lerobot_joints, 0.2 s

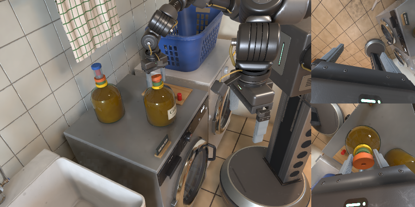R joints 119 2 -125 71 -68 37 -132, 612 -102 233, 0 0 -100, 94 33 0, 58. L joints -24 147 30 87 -84 50 118, 480 433 422, 0 0 -100, 0 -100 0, 110. Torso joints 751. Base. Camera 736 831 857, -9 -78 -63, -97 20 -12
{"right_j1.pos": 118.7, "right_j2.pos": 2.2, "right_j3.pos": -124.6, "right_j4.pos": 70.7, "right_j5.pos": -68.2, "right_j6.pos": 37.4, "right_j7.pos": -132.3, "right_grip.pos": 53, "left_j1.pos": -24.3, "left_j2.pos": 146.8, "left_j3.pos": 29.8, "left_j4.pos": 86.9, "left_j5.pos": -83.6, "left_j6.pos": 50.1, "left_j7.pos": 117.7, "left_grip.pos": 100, "t1.pos": 750.8, "forward.pos": 0.0, "left.pos": 0.0, "turn_left.pos": 0.0}

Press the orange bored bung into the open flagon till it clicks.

{"right_j1.pos": 118.7, "right_j2.pos": 2.4, "right_j3.pos": -124.4, "right_j4.pos": 70.7, "right_j5.pos": -68.0, "right_j6.pos": 37.5, "right_j7.pos": -132.4, "right_grip.pos": 62, "left_j1.pos": -24.3, "left_j2.pos": 146.9, "left_j3.pos": 29.9, "left_j4.pos": 87.0, "left_j5.pos": -83.6, "left_j6.pos": 50.1, "left_j7.pos": 117.9, "left_grip.pos": 100, "t1.pos": 750.9, "forward.pos": 0.0, "left.pos": 0.0, "turn_left.pos": 0.0}
